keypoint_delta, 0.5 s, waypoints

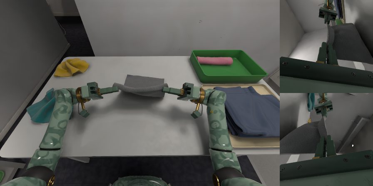R 109 365 302, -98 -9 17, -1 -88 -48, 5. L -106 366 305, 98 -8 16, -1 87 49, 4. Base. Head 0 52. Camera 512, 0 79 61, 100 0 0

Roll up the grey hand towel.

R499502502501496503500494490 L501503502500487497500499496 B500500500 E500500
